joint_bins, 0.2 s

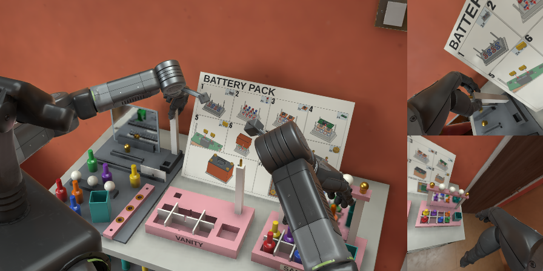R joints 105 63 -73 117 -108 98 -116, 459 -292 343, -1 0 -100, 96 -26 0, 96, tips 15 -12 123, 21 106 124, 4 106 125, -13 107 122, -28 104 102. L joints 81 29 -67 62 34 -87 42, 671 309 183, -11 29 -95, -94 -35 0, 15, tips 15 -33 125, 24 -63 125, 6 -62 125, -10 -40 64, -21 -40 58. Torso joints 267. Camera -201 -626 1039, 59 55 -59, 68 -73 -1

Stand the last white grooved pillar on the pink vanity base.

128 128 128 128 128 128 128 255 128 128 128 128 128 128 128 128 128 128 128 128 128 128 128 131 128 129 128 129 125 126 1 128 128 128 128 129 128 129 129 128 128 128 126 128 128 127 128
